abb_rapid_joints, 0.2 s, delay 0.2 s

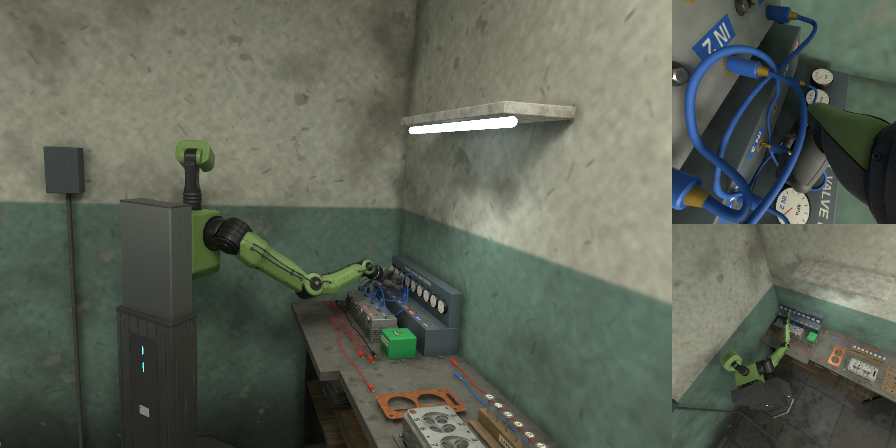R joints 40 34 56 -36 -47, 683 -596 939, 23 -86 -45, 96 27 -2, 0, tips 16 35 106, 18 57 108, 7 45 63, -10 43 56. Torso joints 666. Base. Camera -1083 -1156 1513, 88 45 -16, 46 -89 5
MoveAbsJ [40.5,34.1,56.0,-35.8,-46.8], vmax, fine, tool0;
g_MoveTo 0.4;
Set_thumb [15.9,35.2,106.0];
Set_index [18.5,56.5,108.4];
Set_middle [6.5,44.8,62.9];
Set_ring [-10.0,43.3,55.9];
Set_torso [666.4];
Set_base [0.0,0.0,0.0];

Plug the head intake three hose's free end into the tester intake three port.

MoveAbsJ [39.8,34.4,56.6,-36.1,-46.3], vmax, fine, tool0;
g_MoveTo 0.0;
Set_thumb [21.1,60.1,88.1];
Set_index [24.7,31.4,88.4];
Set_middle [6.5,44.8,62.8];
Set_ring [-9.9,42.8,55.9];
Set_base [-0.1,0.0,0.0];
